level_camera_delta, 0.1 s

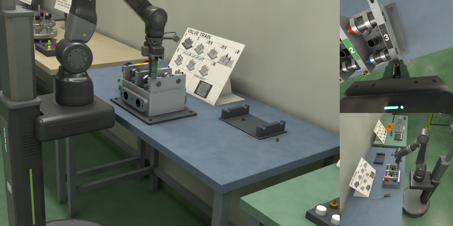R -40 509 1716, -1 100 -1, 36 0 -93, 17. Base. Camera 695, 2 36 93, 100 -5 0

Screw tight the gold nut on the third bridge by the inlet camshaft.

R500500499500444500500 B500500500
